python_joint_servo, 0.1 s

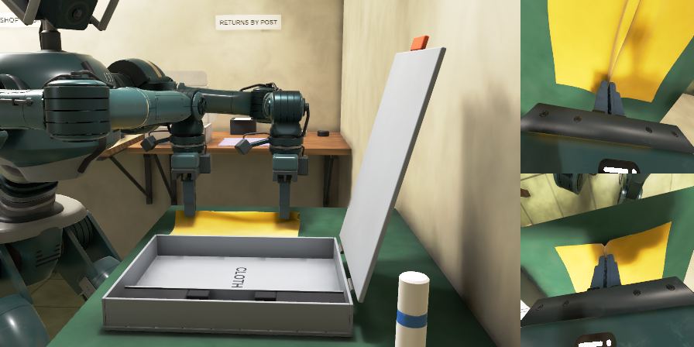R joints 92 2 -92 105 -89 87 -107, 317 76 35, 1 0 -100, -49 87 0, 2. L joints 84 39 -83 96 86 -93 85, 483 166 33, -1 -1 -100, -47 88 0, 2. Torso joints 254. Base. Camera 966 -730 314, -51 84 -20, 86 51 0
right.servo_j([1.602, 0.040, -1.613, 1.830, -1.558, 1.522, -1.860])
right.gripper.move(0.002)
left.servo_j([1.470, 0.672, -1.456, 1.669, 1.509, -1.630, 1.486])
left.gripper.move(0.002)
torso.move(0.254)
base.move(0.000, 0.000, 0.000)

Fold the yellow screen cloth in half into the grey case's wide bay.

right.servo_j([1.673, 0.040, -1.531, 1.822, -1.471, 1.589, -1.864])
right.gripper.move(0.000)
left.servo_j([1.538, 0.662, -1.408, 1.658, 1.569, -1.716, 1.489])
left.gripper.move(0.000)
